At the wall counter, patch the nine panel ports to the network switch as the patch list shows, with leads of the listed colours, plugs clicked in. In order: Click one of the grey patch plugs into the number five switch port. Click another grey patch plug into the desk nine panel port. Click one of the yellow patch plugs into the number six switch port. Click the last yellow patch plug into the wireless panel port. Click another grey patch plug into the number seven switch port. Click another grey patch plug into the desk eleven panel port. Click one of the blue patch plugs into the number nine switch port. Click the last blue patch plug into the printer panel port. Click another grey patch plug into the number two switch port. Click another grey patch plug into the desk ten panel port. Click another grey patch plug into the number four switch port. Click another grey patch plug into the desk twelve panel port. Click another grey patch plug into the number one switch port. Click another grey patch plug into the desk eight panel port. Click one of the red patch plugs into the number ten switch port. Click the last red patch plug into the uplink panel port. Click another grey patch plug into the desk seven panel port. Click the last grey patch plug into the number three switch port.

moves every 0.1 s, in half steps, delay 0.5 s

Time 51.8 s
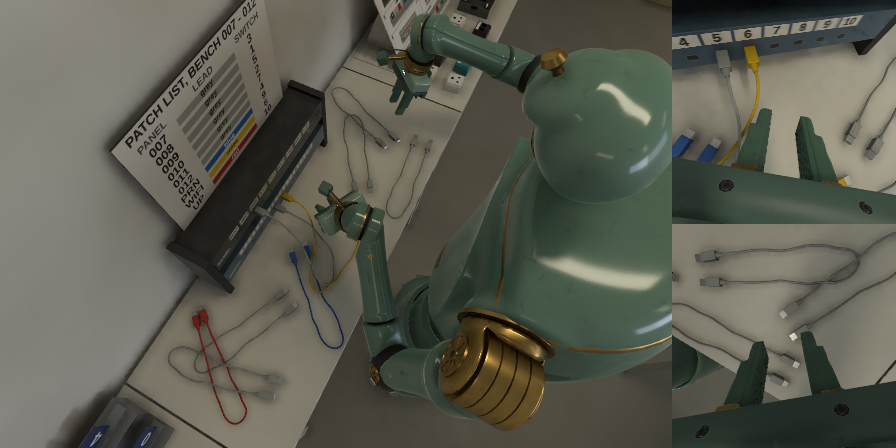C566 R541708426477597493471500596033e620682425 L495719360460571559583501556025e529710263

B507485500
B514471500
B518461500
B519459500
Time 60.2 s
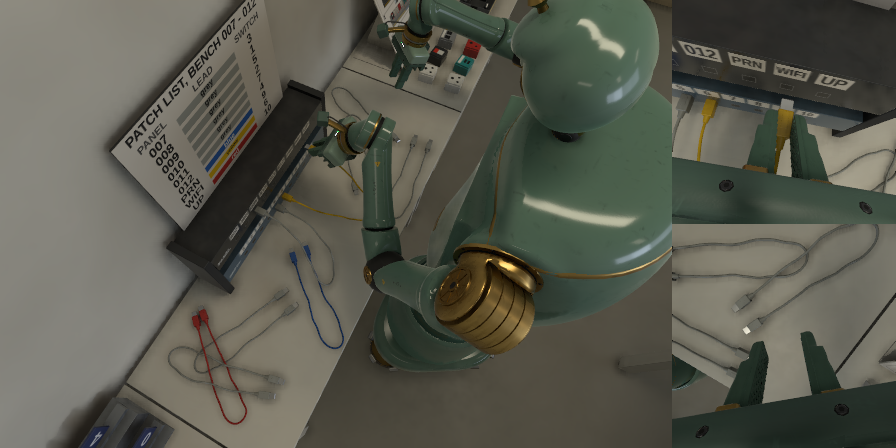C566 R542708448477597493471500596033e621682447 L487706392437571533547500588014e528702311

L493500502
L490500503498500499500
L490502503
L492500504
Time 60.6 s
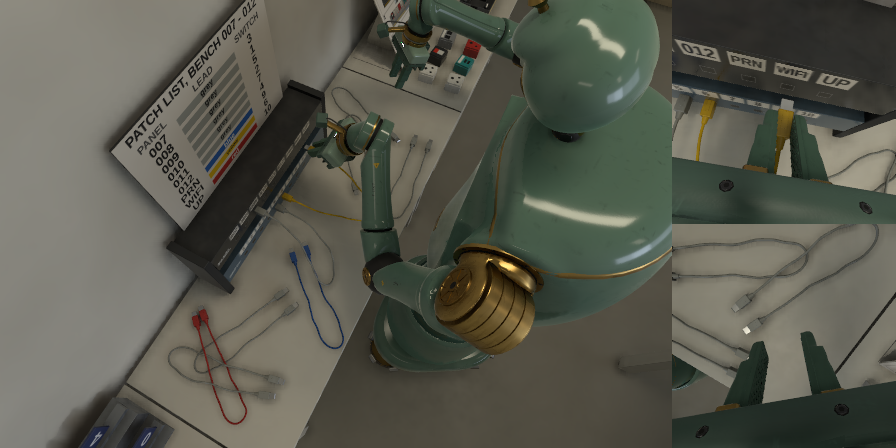C566 R542708448477597493471500596033e621681447 L487706392438571533547500588014e527702310

L492500504
L490500503
L490500503
L492498504
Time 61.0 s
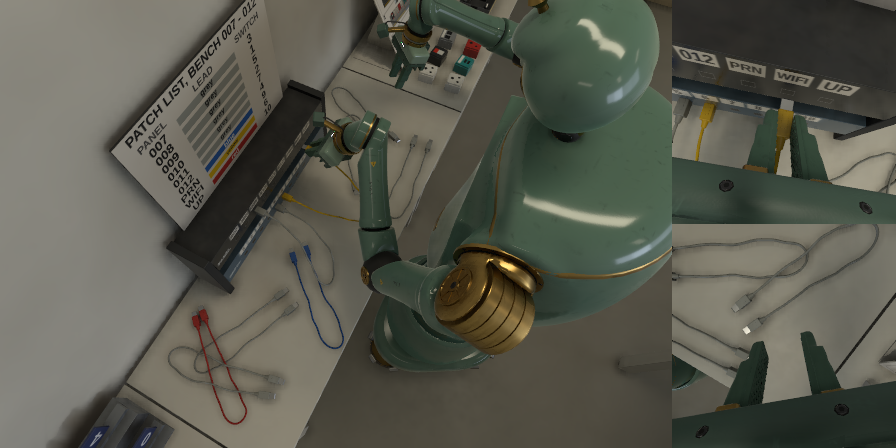C566 R542708448477597493471500596033e621681447 L485706393438571533547500588014e526702311

L491500505
L489500507
L487500507
L487500507
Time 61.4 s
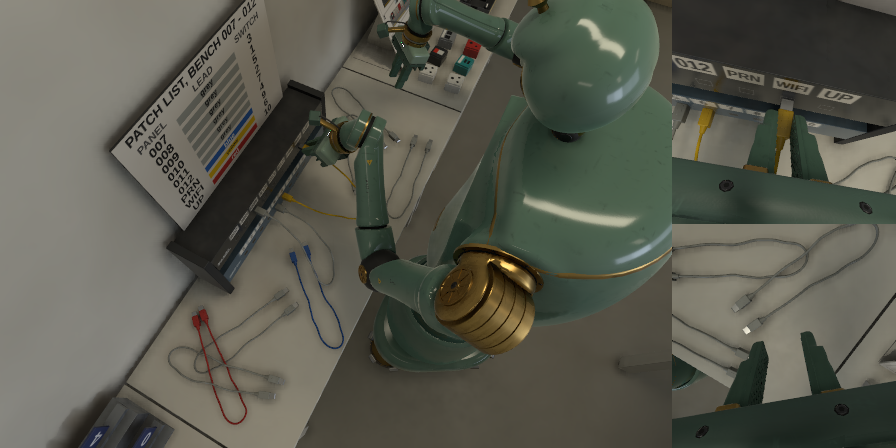C566 R542708448477597493471500596033e621681447 L483706393438571533547500588014e525701311

L485500509
L483500509
hold
L495500503
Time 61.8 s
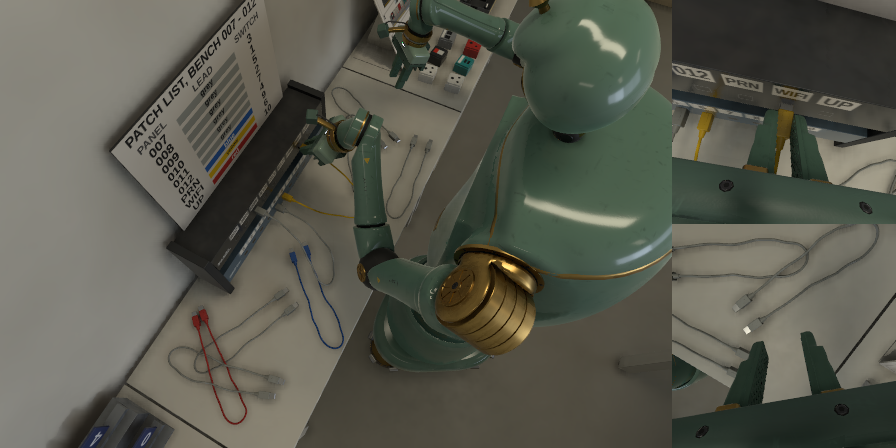C566 R542708448477597493471500596033e621681447 L482706394438571532547501588014e524700312

L499500502
L503500500
L504500498
hold
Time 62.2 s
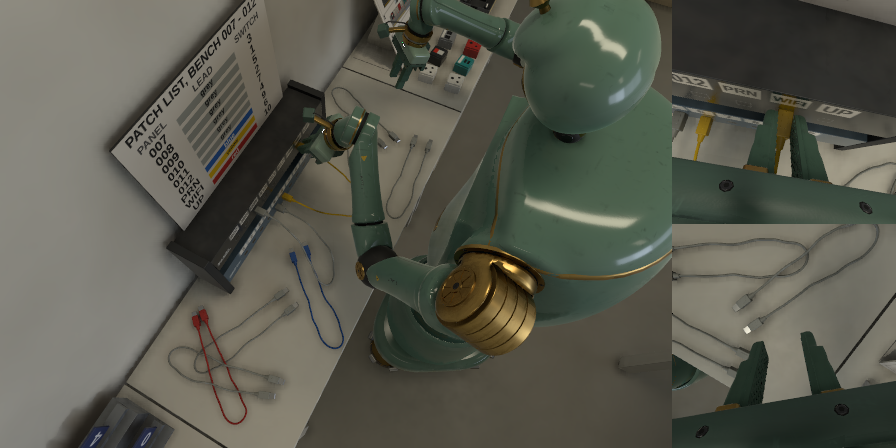C566 R542708448477597493471500596033e621682447 L480706395439572532547501588014e523699313

hold
L503500500500500497511
hold
L501498498500500500500
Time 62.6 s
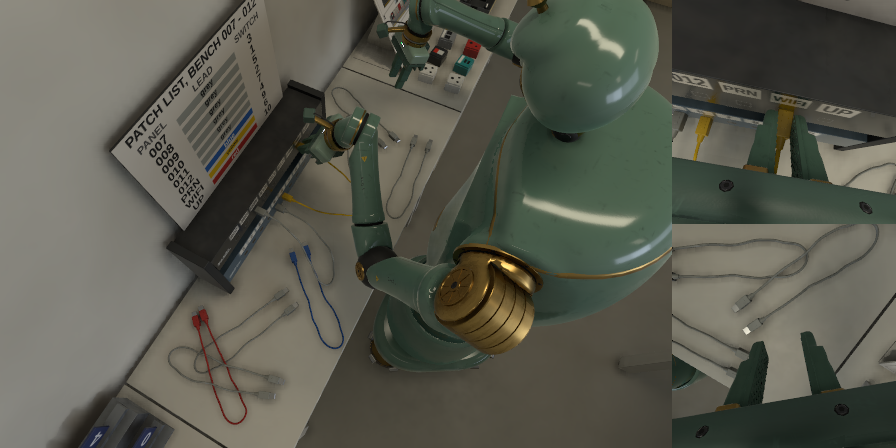C566 R542708448477597493471500596033e621681447 L480706395438571533547501588014e524700313

hold
R498502493499496502500
R487512475498482506500
R478522457496470512500
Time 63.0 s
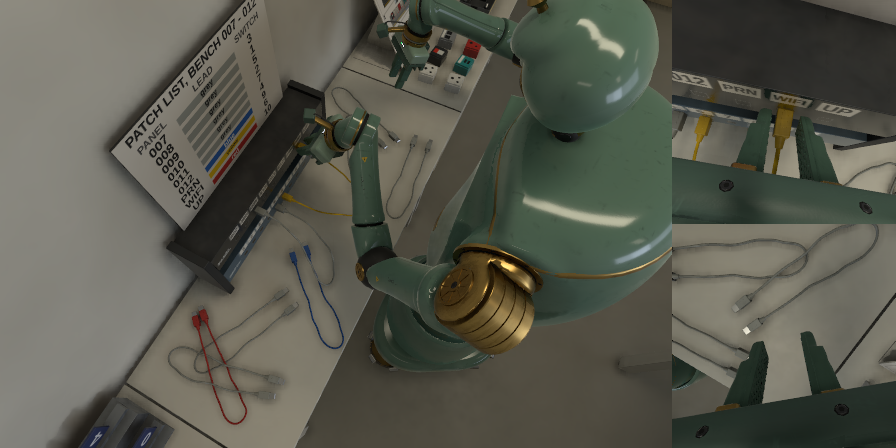C566 R542708448477597493471500596033e621681447 L481706395438572533547500588025e524700313

R475526447496466515500
R475526447493466515500e483548456 L507492495
R475526447492464514500e479546456 L523472487
R474526449492464514500e477540459 L533458470500504497508
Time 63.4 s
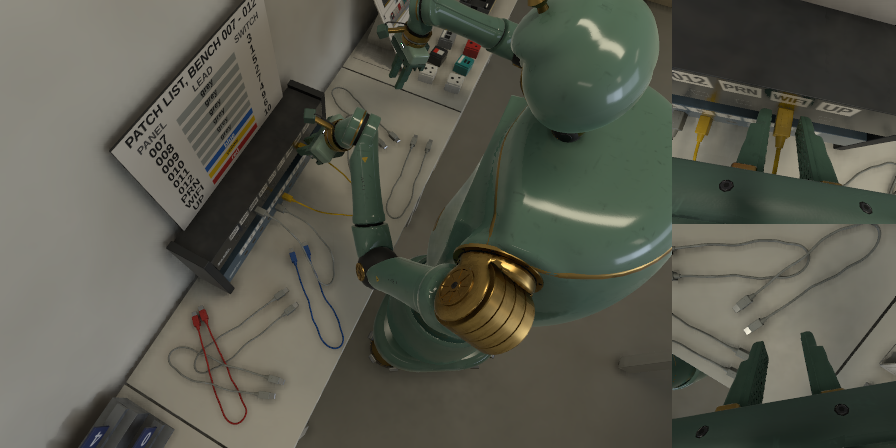C566 R541708447476597492468500595033e621682447 L481706395438571533547500588025e524700313

R474526449493464512500e476534463 L524462443497510495500e524518483
R474524449491464511500e474530465 L507478419495516491500e515524461
R472524448491464511500 L491496404491520488500e510526449
R474526449489464511500 L483506398490522487500e509524446
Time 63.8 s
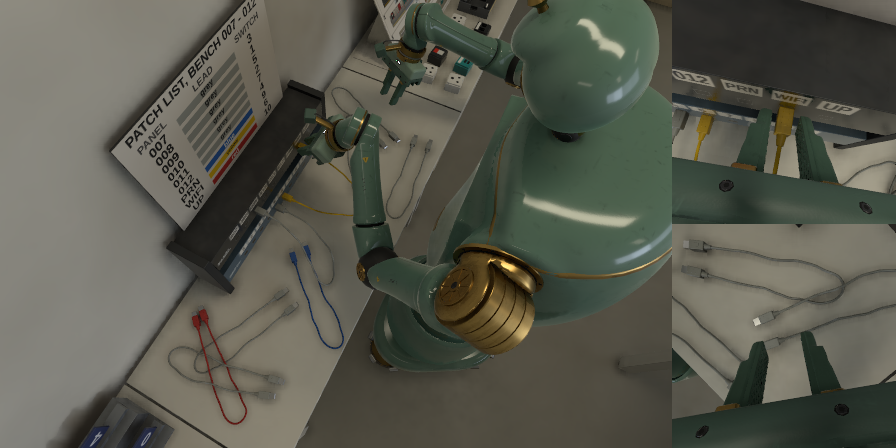C566 R536714437470594481446500584033e618690440 L482705394438571533547500588025e524700313

R475526450489466511500 L482510394488524486500e511522447
R474524452490466510500 L482510394488524486500e513516454
R474524449488464509500 L480512393487524487500e513514464
R474526449487464507500 L479512394487524487500e514510476
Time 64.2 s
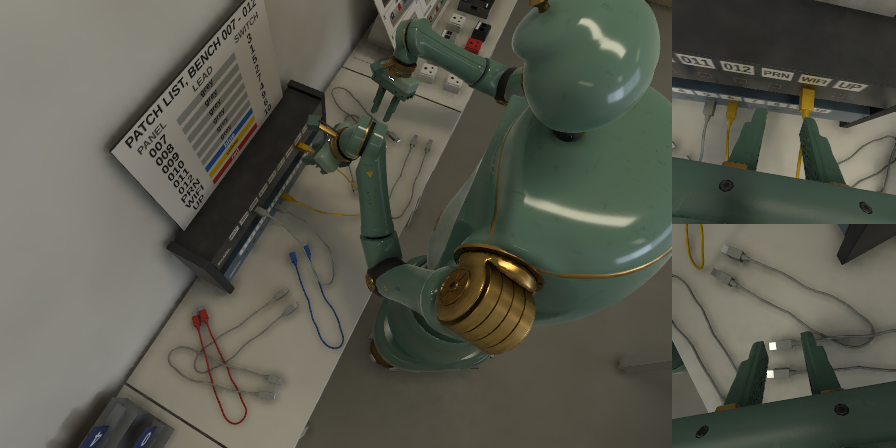C566 R530719427469589468426499567033e613698432 L486699381445575537555499584033e529703309

R474526452488466506500 L480512393486524489500e508506481
R474524452488466506500 L479510394486524489500e473502441
R475526450486464504500 L477512393485524490500e425488372
R472526448486464504500 L477510390485524490500e410468330
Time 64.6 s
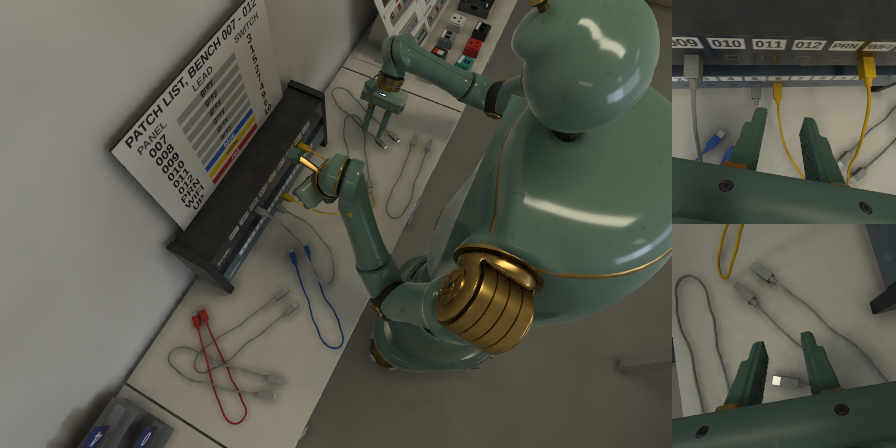C566 R525725416473584453411498546033e606702426 L482700360458582539568500573033e531708298

R474530449488464503500 L478512389486524489500e427452328
R478534450488468503500 L480510390486524489500e451442345
R488538450492480501500 L482510390485526490500e471436363
R497534455497490500500 L482508390483526492500e484432375
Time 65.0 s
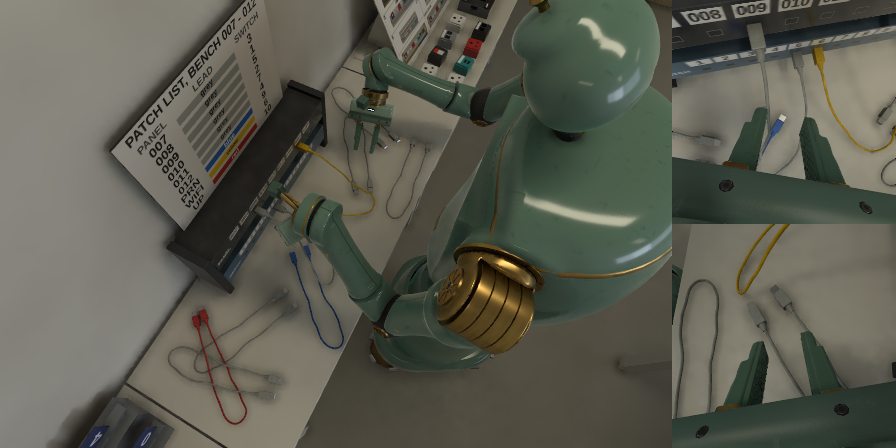C566 R519731406484578439403497523033e597704421 L478703339471588538580500560033e530710290

R501520473 L482510390483526492500e495428387
R500506490500500500500 L483508405485522493500e503440416
L490502444e503468457
R500500503 L496500482e500490487
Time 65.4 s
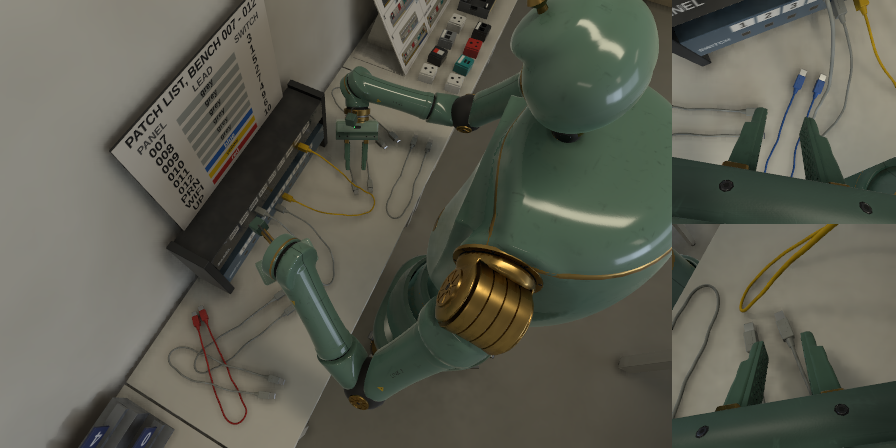C566 R514738396499571430400497499033e585703416 L473705316483593532589500545033e516701257

hold
hold
hold
R502508494500502500500
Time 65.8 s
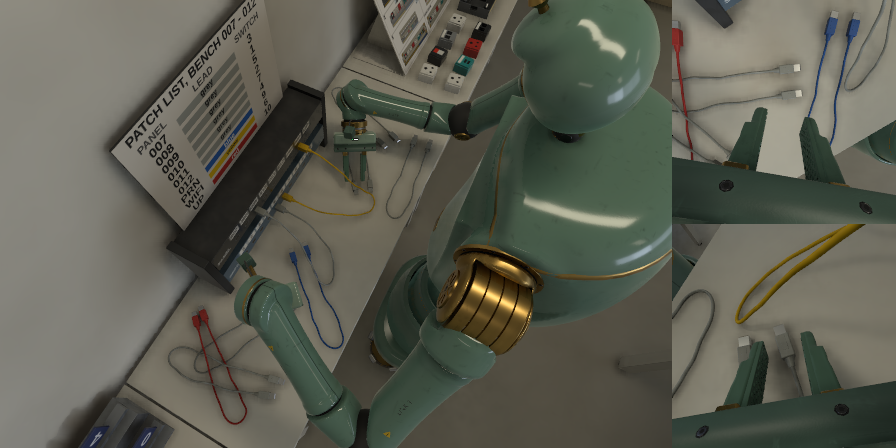C566 R514742391501571429400497496033e583704411 L469707296492597524596500529033e514688235

R501518488500504500500
R501522486
R500520490
R502512494 L502500501500502500500
R501504498
